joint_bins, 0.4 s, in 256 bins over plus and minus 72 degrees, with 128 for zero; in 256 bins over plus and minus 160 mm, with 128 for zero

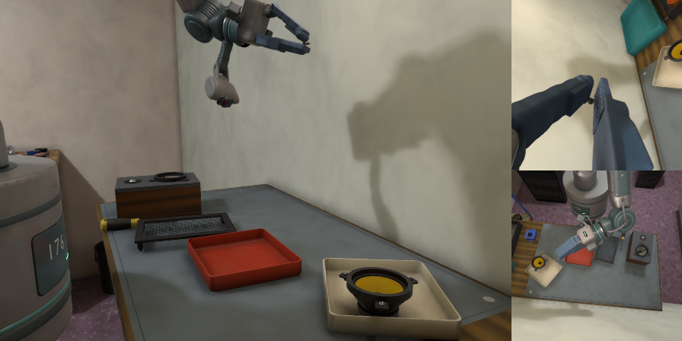R joints -36 27 111 -85 72 37, 605 131 1226, 68 -67 -29, -31 9 -95, 7. Torso joints 280. Base. Camera 365 -644 1140, 18 96 -19, 98 -19 -2

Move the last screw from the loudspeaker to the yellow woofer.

138 131 121 147 117 157 14 128 128 128 128
